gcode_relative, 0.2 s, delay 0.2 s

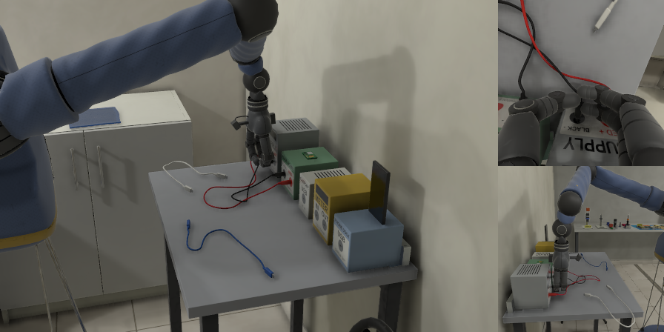R 777 98 42, 7 -1 -100, 1 100 -1, 0, tips 0 -12 159, 15 3 160, -15 10 161. Camera 181 -1455 778, 31 86 -41, 94 -34 0

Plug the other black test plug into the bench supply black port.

G91 G1 X3.7 Y-0.9 Z0.1
